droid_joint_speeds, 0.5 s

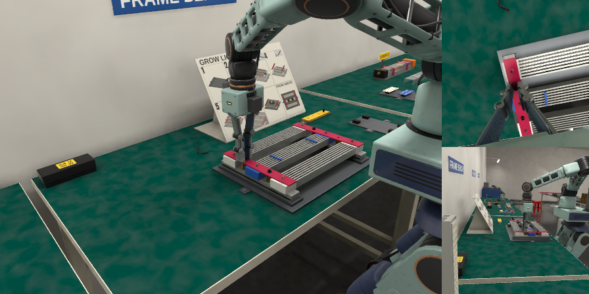R joints -80 64 -72 114 71 65 152, 421 210 879, -1 1 -100, 5 -100 -1, 14. Torso joints 372. Base. Camera -203 784 1302, 71 -56 -43, -64 -77 -5

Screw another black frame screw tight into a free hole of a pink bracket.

[0.03, -0.12, 0.07, 0.00, -0.10, -0.09, -0.77, 0.87, -0.002, 0.000, 0.000, 0.000]
